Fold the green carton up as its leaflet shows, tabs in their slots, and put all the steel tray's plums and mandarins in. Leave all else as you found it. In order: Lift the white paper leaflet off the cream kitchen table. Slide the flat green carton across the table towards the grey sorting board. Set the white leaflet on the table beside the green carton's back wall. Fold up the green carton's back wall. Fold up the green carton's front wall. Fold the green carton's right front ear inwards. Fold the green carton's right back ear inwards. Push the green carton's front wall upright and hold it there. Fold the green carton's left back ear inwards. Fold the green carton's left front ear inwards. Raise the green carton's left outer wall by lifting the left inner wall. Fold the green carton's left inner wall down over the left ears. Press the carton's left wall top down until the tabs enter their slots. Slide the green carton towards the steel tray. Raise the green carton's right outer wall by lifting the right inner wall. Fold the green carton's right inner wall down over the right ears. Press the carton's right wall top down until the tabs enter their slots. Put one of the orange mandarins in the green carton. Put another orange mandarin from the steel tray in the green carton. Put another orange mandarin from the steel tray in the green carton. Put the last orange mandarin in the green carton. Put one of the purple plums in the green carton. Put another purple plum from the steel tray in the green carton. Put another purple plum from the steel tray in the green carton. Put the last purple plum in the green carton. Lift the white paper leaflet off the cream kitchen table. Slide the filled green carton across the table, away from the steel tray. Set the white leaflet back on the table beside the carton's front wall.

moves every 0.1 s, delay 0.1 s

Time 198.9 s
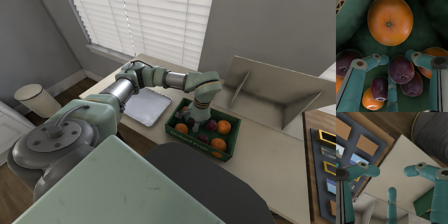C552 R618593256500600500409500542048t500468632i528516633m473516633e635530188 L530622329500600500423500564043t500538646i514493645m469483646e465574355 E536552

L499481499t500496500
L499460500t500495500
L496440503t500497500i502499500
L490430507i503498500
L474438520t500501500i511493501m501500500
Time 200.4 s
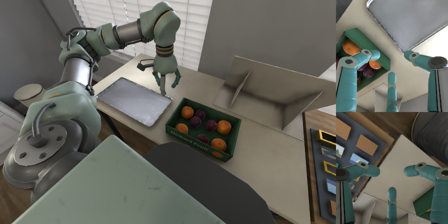C552 R618593256500600500409500542048t500468632i528516633m473516633e635530188 L496589357500600499423501564053t500535647i530483647m470483647e428548353 E536552

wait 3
L499499499
hold
hold
Rt500499502i501501501m498501502
Rt500490509i509505508m490505509
Rt500476514i525514514m475514514 L499499500
Rt500458513i533519513m467519513
Rt500462506i530517506m470517506
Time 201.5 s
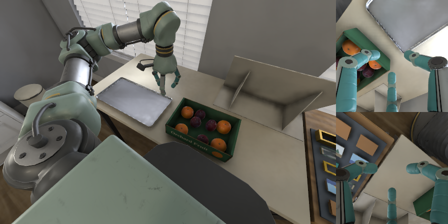C552 R618593256500600500409500542069t500458641i537521641m463521642e635530188 L496589357500600500423500564053t500535647i530483647m470483647e428548353 E536552

Rt500475500i522513500m478513500 L499499499
Rt500489498
hold
hold
E493500
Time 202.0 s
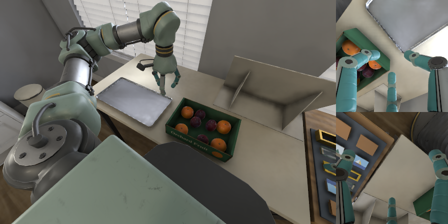C552 R618593256500600500409500542142t500418647i571541647m429541647e635530188 L496589357500600500423500564053t500535647i530483647m470483647e428548353 E536552

E471501
E439503
E409504
E396505
E404504
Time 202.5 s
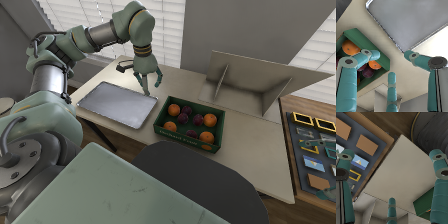C552 R608593285500600500402500518142t500417647i571541647m429541647e642530224 L464589352500600500409500542053t500535647i530483647m470483647e399547331 E521553

E432503
hold
hold
hold
hold
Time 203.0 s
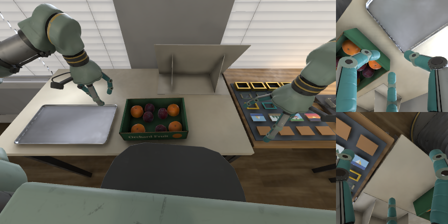C553 R588593314500600500401500489142t500417647i571541647m429541647e638529265 L432589336500600500401500515053t500535647i530483647m470483647e375547298 E504553

hold
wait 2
B500494503
B500480509
B500465516
B500454521
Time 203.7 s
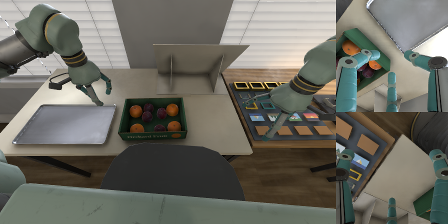C553 R589592314501600500401501488142t500417647i571541647m429541647e643529266 L432589336501600500401501514053t500535647i530483647m470483647e380547296 E504553

B500451522
B500456519
B500469513
B500486506
hold
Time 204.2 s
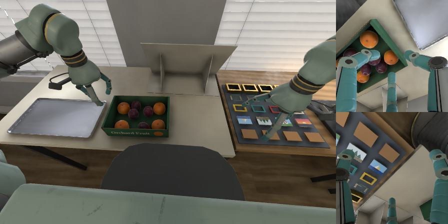C553 R587593315499600500401499488142t500417647i571541647m429541647e635529266 L430588336499600500401499514053t500535647i530483647m470482647e372547297 E504553

hold
hold
hold
hold
hold
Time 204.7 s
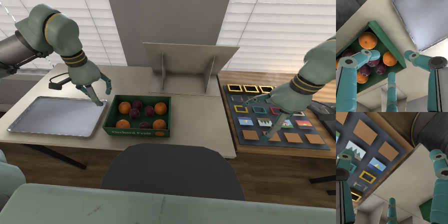C553 R588592314500600500401500488142t500417647i571541647m429541647e639529265 L431589336500600500401500514053t500535647i530483647m470483647e376547297 E504553

hold
hold
R490489507500494500500t500505500i496498500m504498500 L509503478491507498500t500504500i503498500m496498500
R482480514500487500500t500513500i489494500m511494500 L521507458482515497500t500505500i505497500m495498500
R476473521500482500500 L531511441475521496500
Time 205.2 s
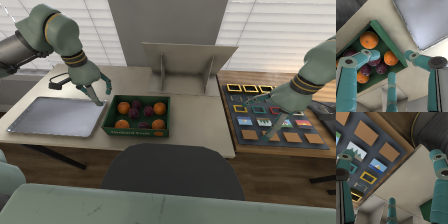C553 R587592315500600500401500487142t500419647i570541647m430541647e638529266 L432589335501600498401501515054t500535647i530482647m470482647e375547297 E504553

R473470524500480500500t500509499i491495499m509495499 L533513435472524495500
R472470524500479500500t500506499i491495499m509495499 L534513432471524495500m499499500
R471469524500479500500t500505500i491494500m509494500 L532512435472523495500
R471469523501479500500t500506500i490494500m510494500 L523508452480517497500
R472469523500479500500t500507500i489494500m511494500
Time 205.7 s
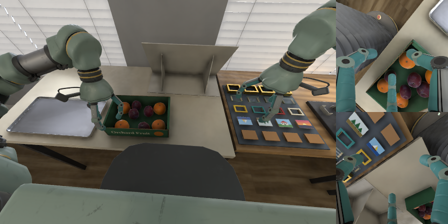C553 R577581324500600500408500461112t500434646i554532646m446532646e630520277 L445594309501593462411517542064t500540647i535480647m466480647e382553304 E504553

R472470523501479500500t500508500i490494500m510494500
R472470523500479500500t500508500i490494500m510494500 L501499496
R472470523500480500500t500508500i490494500m510494500
R472469524500480500500t500508500i490494500m510494500
R472469524501480500500t500509500i490494500m510494500
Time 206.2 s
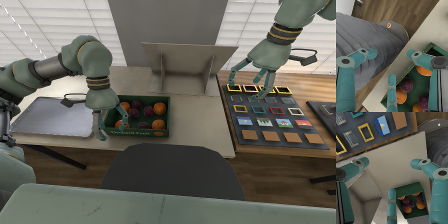C553 R565568335500600500424500434079t500447647i538522647m462522647e616509289 L448595303498589454415523547064t500540647i535480647m466480647e384556306 E504553

R472470524501479500500t500510500i490494500m510494500
R471473525501480499500t500512500i489494500m510494500
R470475526501481497500t500512500i494497500m506497500
R469477527502482495500t500512500i495497500m504497500
R469479528503483494500t500512500i497498500m503498500
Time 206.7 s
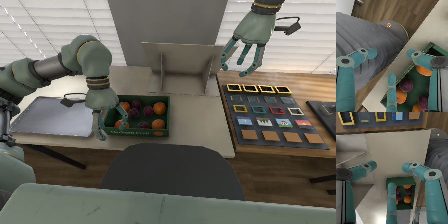C553 R554558344501600500443501418050t500461647i526515647m474515647e604503295 L448595303498589454415523547064t500540647i535480647m466480647e384556306 E504553

R468484529505485492500t500503499i494496498m506497498
R468489530506487489500t500512495i481489491m520489491
R467493531507489487500t500502499i497499499m503499499
R467496532508490486500t500513497i488493495m512493495
R468499532509492485500t500497503i510506505m490505505
